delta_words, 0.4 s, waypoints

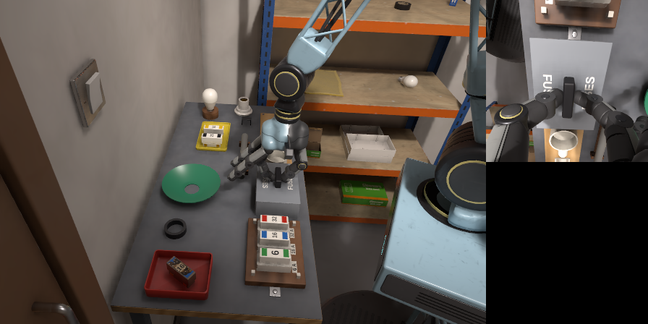R 114 596 699, -1 100 0, -100 -1 5, 10, tips 0 -16 176, 30 122 159, 0 17 178, -30 118 163. Camera 676, 2 62 78, 100 -3 0

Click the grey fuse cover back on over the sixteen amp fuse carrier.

R up 49 near 5 close 10t500531482i500488510m500452469r500491506
